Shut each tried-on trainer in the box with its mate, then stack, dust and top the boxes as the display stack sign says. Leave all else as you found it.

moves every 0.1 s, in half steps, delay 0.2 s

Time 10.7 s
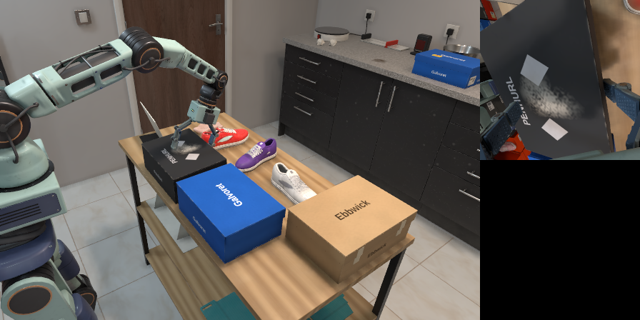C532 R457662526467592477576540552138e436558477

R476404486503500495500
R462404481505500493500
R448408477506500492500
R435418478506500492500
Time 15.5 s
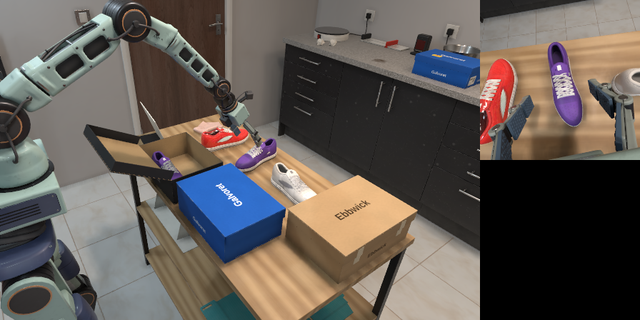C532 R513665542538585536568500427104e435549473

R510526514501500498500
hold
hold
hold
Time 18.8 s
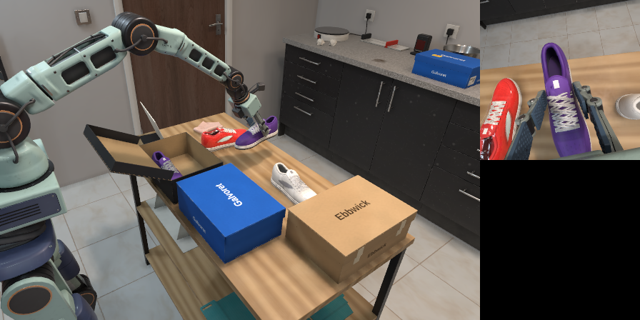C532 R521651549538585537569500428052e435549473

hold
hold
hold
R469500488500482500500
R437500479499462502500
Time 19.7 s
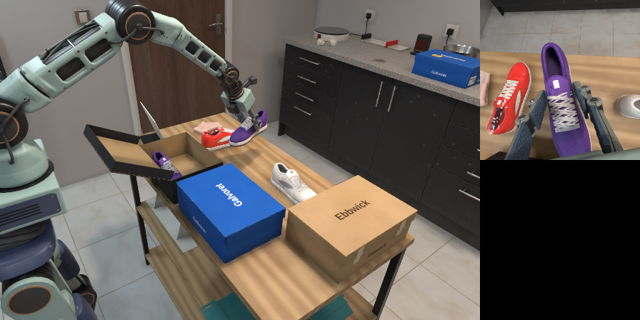C532 R505648544525585547589499454052e439539458

R417496477500448500500
R415498476499448502500
R415498476499450502500
R418498475501450503500
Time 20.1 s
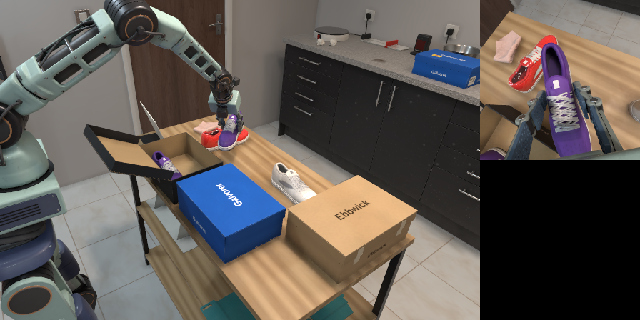C532 R490648540509585553599499486052e444536443

R418498475501448503500
R418500475499448502500
R415500476500450500500
R419498476500452500500
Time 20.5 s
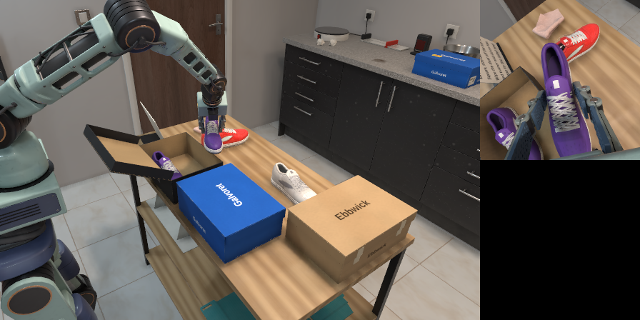C532 R472647535488585552597500524052e447538434

R433498478499458502500
R448500484499468502500
R471500492500484500500
R491498496500494500500
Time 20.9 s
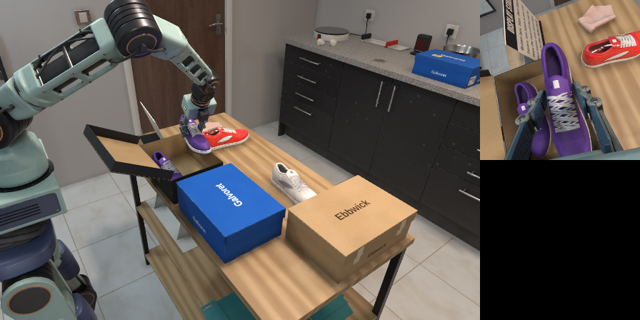C532 R456647530471585545584500554052e448539431

hold
hold
R493528500
R487556498
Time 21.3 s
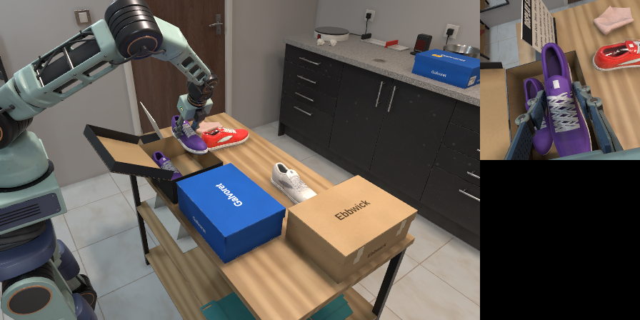C532 R453647529469585543581500558052e448539430

R489572498
R497572498
R501574498
R501572498
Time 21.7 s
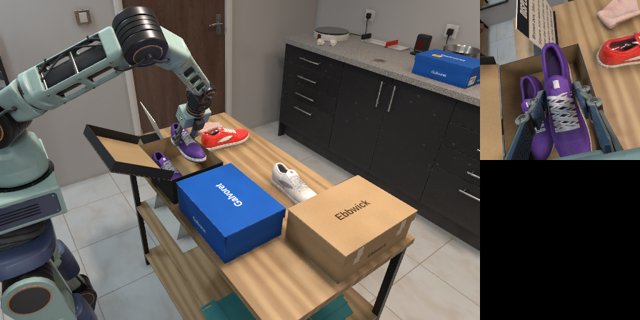C532 R451661529469584543581500558051e452547433

R500560500
R500544500
R501532498
R501528498500500500511
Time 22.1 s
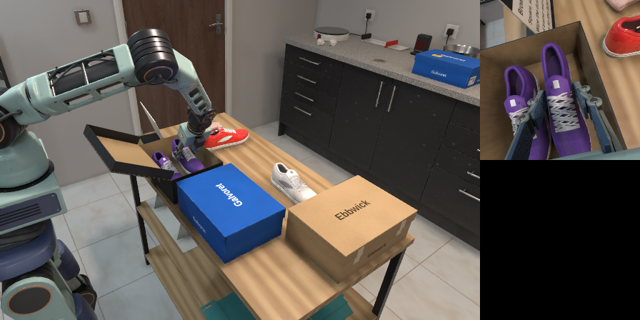C532 R451674529469584543581500558051e455557435

R500516500
R500506500
hold
hold
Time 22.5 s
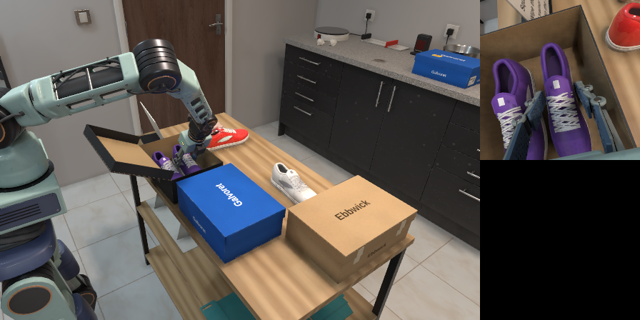C532 R452679529469584544581500558063e456560436

hold
R498462499
R498424499
R498404499
R494404498497500501505
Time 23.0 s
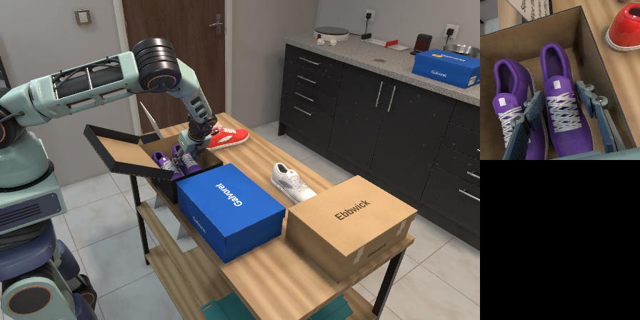C532 R451671529469585544581500558063e454554435

R482406495496498499500
R464412490491498499500
R440424481487498498500
R419440476481496499500
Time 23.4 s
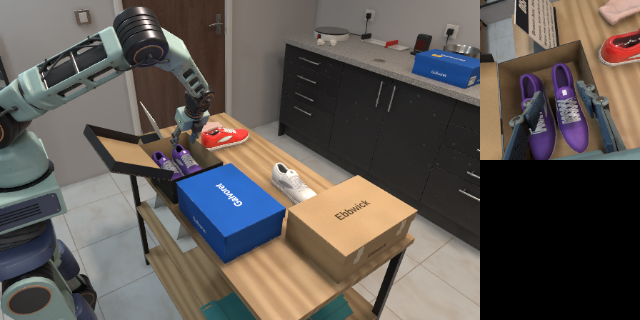C532 R449653528470586541581500559068e446537432

R408456471477496499500
R405464469475496497500
R403468468476496496500
R402466467475498497500
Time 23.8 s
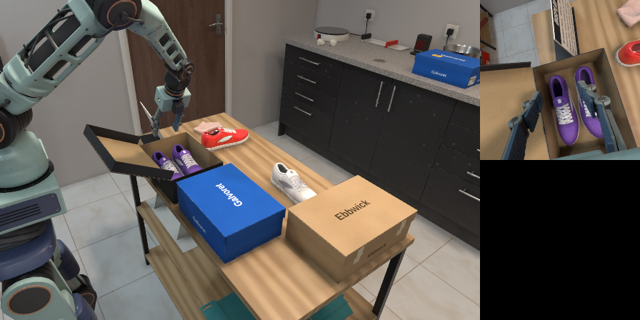C532 R431641522471592528580507559068e432520437

R403468468475498497500
R402468469477496499500
R402466469477496499500
R403466468475496497500
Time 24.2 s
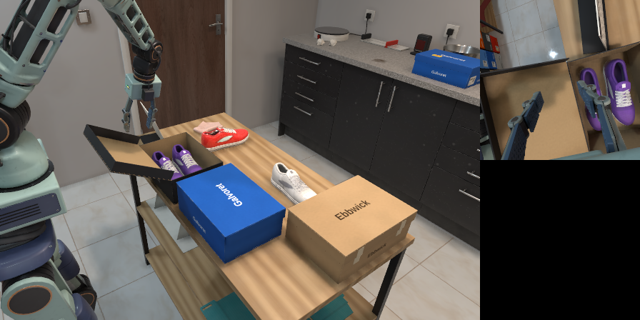C532 R410633514474596510580515559068e415508441

R403468468475496497500
R408468468477496499500
R426474474481498499500
R448482484487498498500
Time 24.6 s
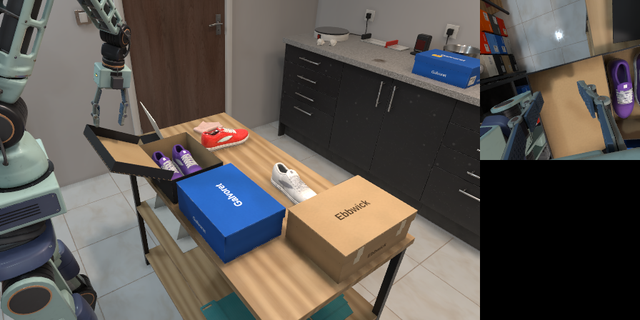C532 R387625506477597490579524557068e402503444

R474490492
hold
R500500500
R499502502499500502500
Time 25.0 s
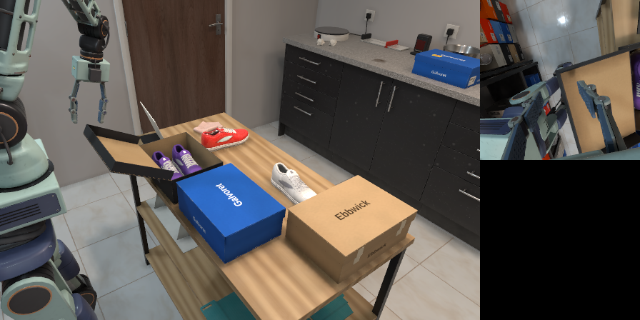C532 R380622504479596484578526556068e398502445

hold
R502500501
R503504499501500498500
R503528499508500488500
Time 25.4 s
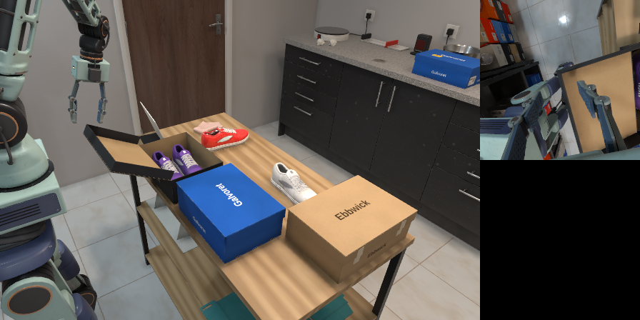C532 R380623504478596484578527556068e399502445

R504552498516500477500
R505564496521500473500
R505562496521500473500
R504554498517500475500
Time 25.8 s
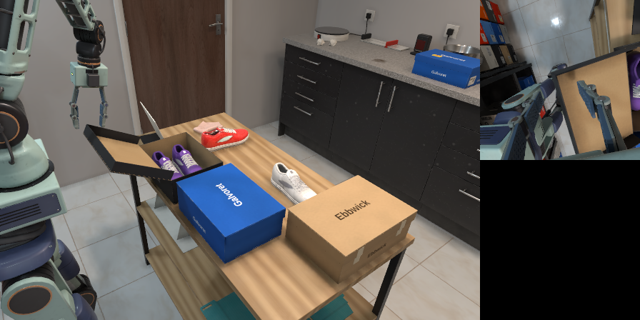C532 R381630504489599491581514558068e394501446

R506538502515500479500
R525496517510500490500
R548454533
R565432542
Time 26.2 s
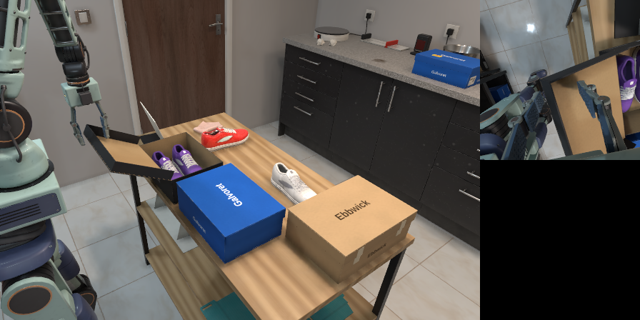C532 R382641503505600503581494558068e389500448

R573430545499500502500
R581436548496500502500
R586444547495500504500
R593458544497500505500
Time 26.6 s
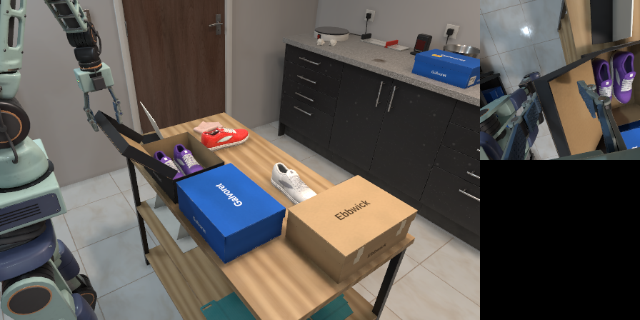C532 R396626513505600503581494558068e392500444

R598472541495500507500
R603490534493500510500
R606508529491500513500
R605524524489500516500
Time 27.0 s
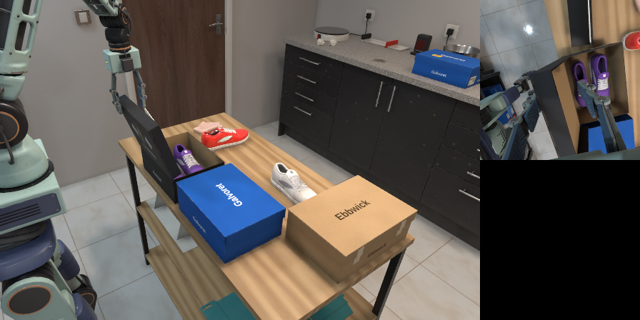C532 R416618522500600500581501558068e405506449

R601536519488500518500
R598550516488500518500
R592558517489500516540
R588564517488500514540
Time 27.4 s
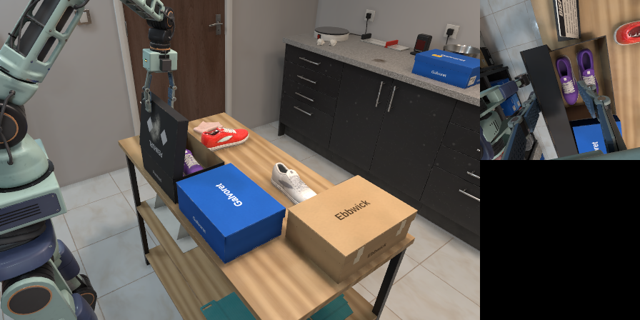C532 R439624527486599490580517557068e425523459

R582570515490500510540
R570578511493500510539
R556584507494500508500
R534590507497500505500
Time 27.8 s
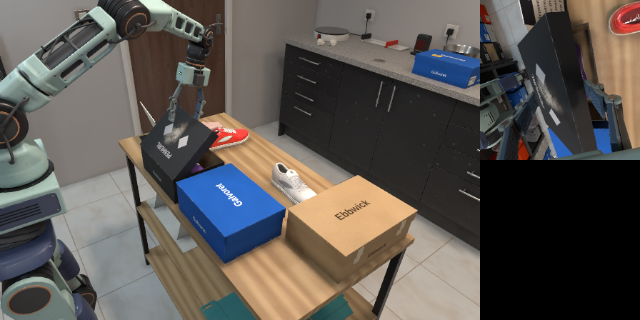C532 R457639530475595482577531555101e436548471

R512590503498500503500
R494584498499500502500
R481568492499500502500
R466538479499500502500e511490484
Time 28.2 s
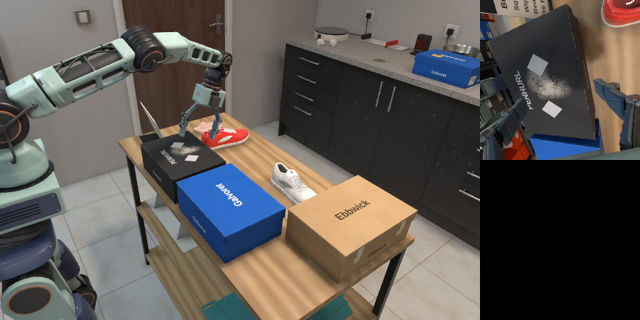C532 R463658531469593478575538554120e439565476

R454512471499500502500
R448496467499500502500
R444496464498500503500
R451496469497500505500
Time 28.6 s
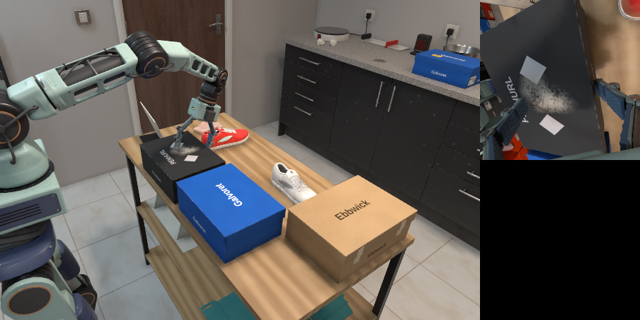C532 R455665526468592477575539553120e441559472

R459498474
R476498486
hold
R498500499499500502500
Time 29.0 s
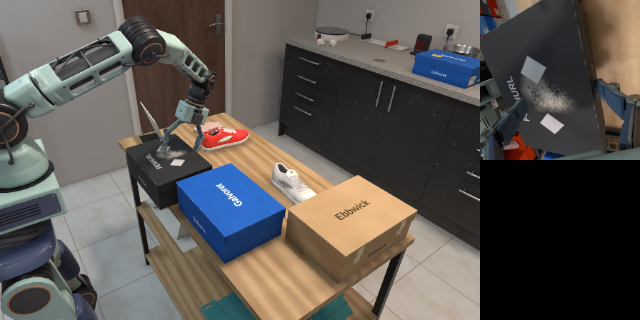C532 R446665520466591476574541553120e440553469

hold
R502496501
R512472508501500498500
R523446513503500495518
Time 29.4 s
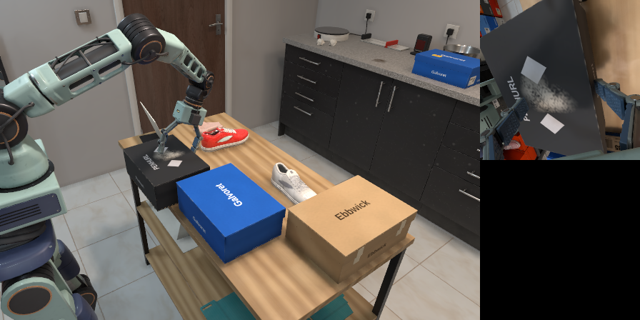C532 R445665520466591476574542553120e440553469

R525424503505500493500
R527416482503500495500
R548442455
R570476434500502500500
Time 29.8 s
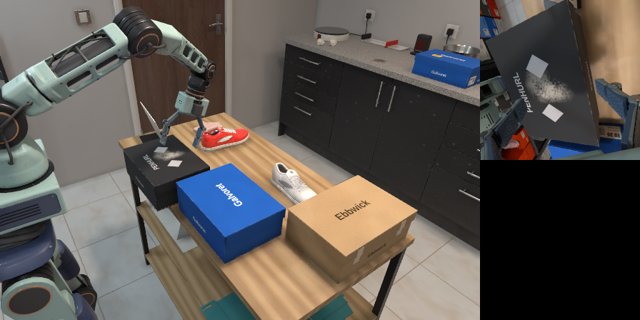C532 R450650520469593478575538554138e438544465

R579498423
R582500423
R579500423e528512456
R579502423
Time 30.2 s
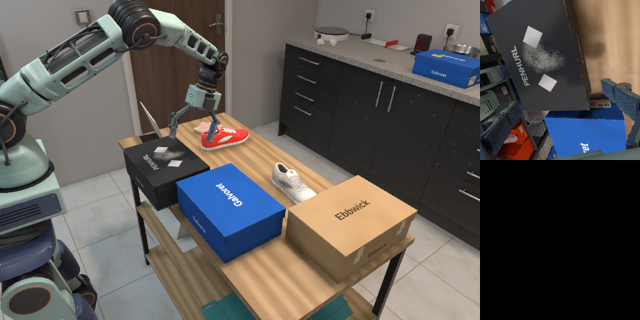C532 R464647506469593479576537553138e443542455

R581502425
R579502423
R579500423
R579500423
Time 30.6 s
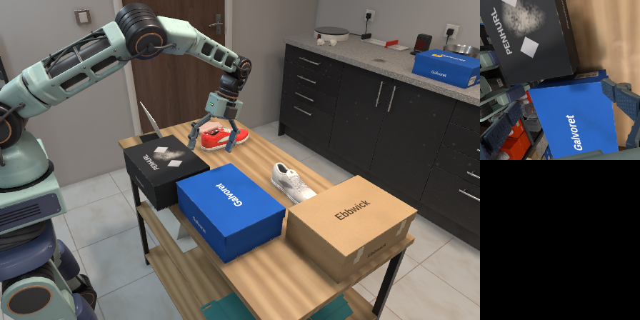C532 R482647490469593479576538553138e448546446

R579504423498502499500
R576512428
R556534446
R533558467
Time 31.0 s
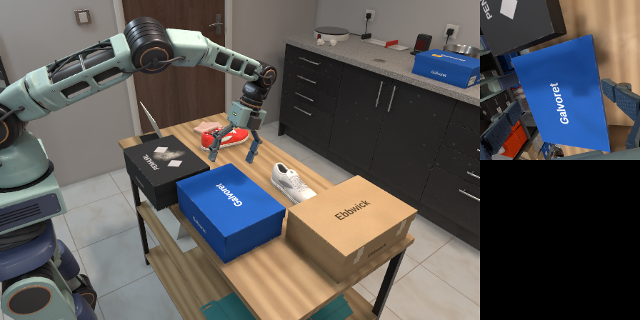C532 R499647473468593479576538553138e453554441

R516564484497500501500
R505554496
R499530502
hold
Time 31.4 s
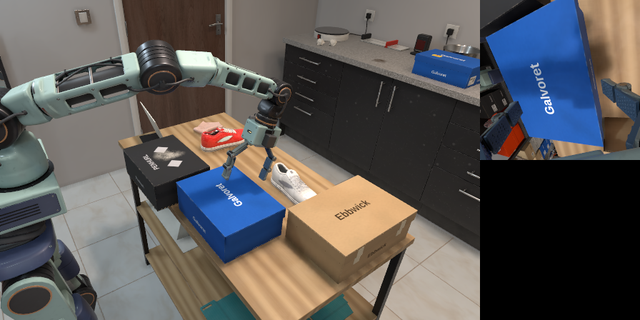C532 R506660467467592478576539552138e456565442

R500500500
hold
R498506499
R494524501499500502500
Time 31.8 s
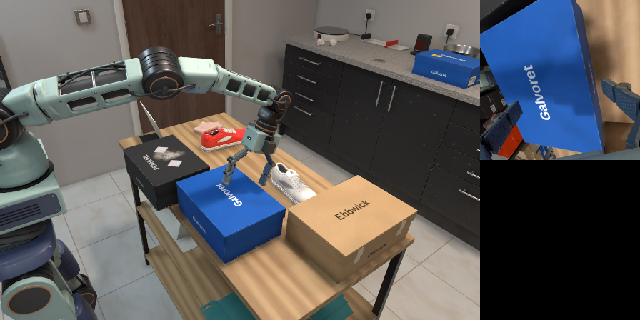C532 R505661467468592478576539552138e456565442

R491542499
R486542495499498502500
R482526490
R481512489500500500500
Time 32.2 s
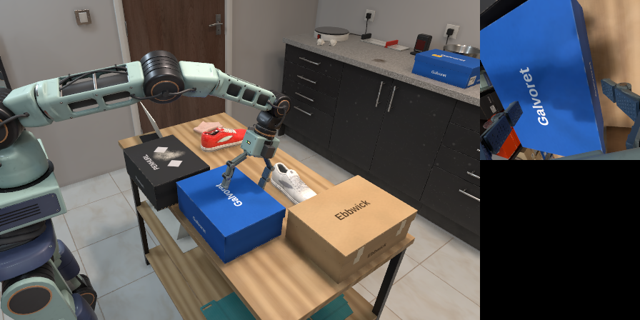C532 R503668466467591477575540552138e457568442

R482500488
R488478492
R495454497
R497434498e491458484
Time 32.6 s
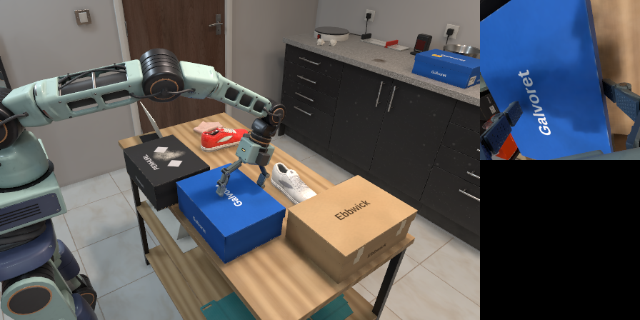C532 R500669464467591477575540552138e456563439

R493422495501500498500
R485410490503500495500
R475402483505500493500
R467402470505500493500
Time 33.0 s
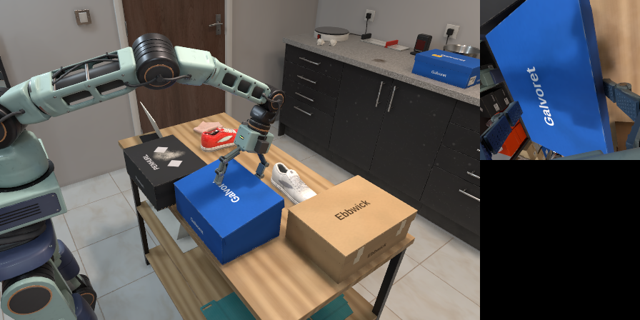C532 R498652463469593478576538553138e453550435

R462408460506500492500
R456416448507500493500
R451424437507502493500
R448436428507500490500
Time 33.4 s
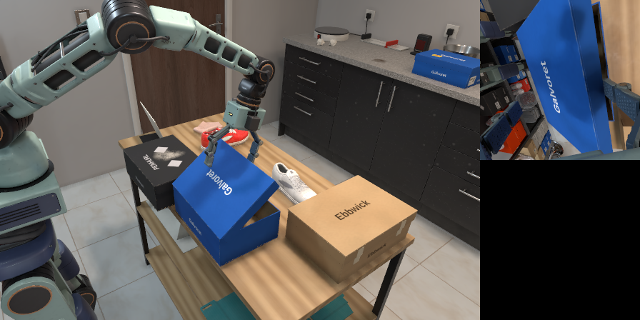C532 R492634457475595482578531554138e440527424

R444446423507500490500
R440456418508500491500
R442468414508500491500
R440480410507500490500
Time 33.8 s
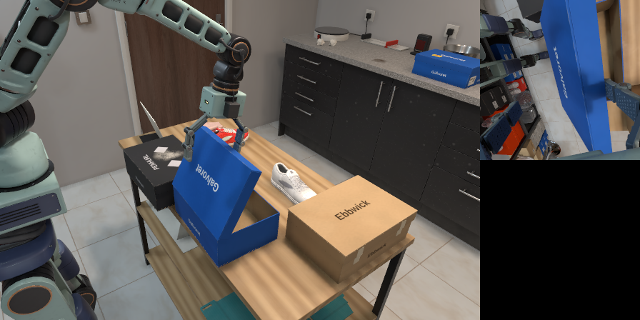C532 R480620441483598488580521556138e420509413

R437490411507500490500
R436502413506500492500
R438510417505502493500
R450514434503502495500
